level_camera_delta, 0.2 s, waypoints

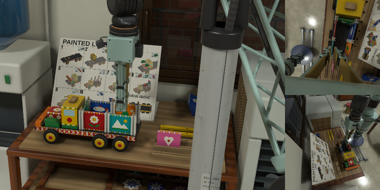R -44 576 1252, 0 100 0, 15 0 99, 12. Camera 756, 2 40 92, 100 -4 0

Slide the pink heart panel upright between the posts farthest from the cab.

R524483500500500500508
